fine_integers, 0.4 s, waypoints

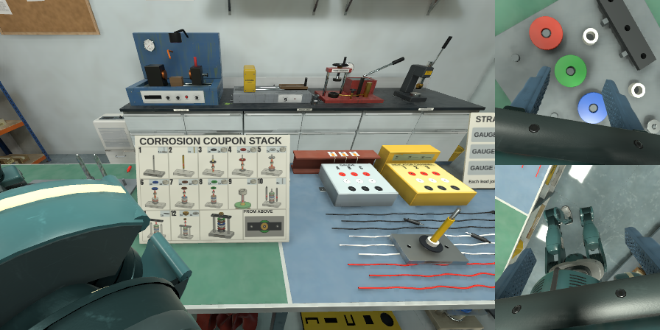R 334 -110 450, 0 0 -100, 0 -100 0, 110. L -82 887 77, -2 49 -87, 100 2 -1, 64. Base. Head 44 34. Camera 92 62 502, 60 57 -56, 69 -72 0
33421,-11032,44962,-31412,6,-6,11000,-8227,88717,7747,-19144,-19414,-4851,6447,0,0,0,7665,5949

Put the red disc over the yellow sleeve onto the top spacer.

33498,-11048,44937,-31413,4,2,11000,-8168,88729,7732,-19142,-19407,-4852,6447,-4896,4951,16,7662,5949
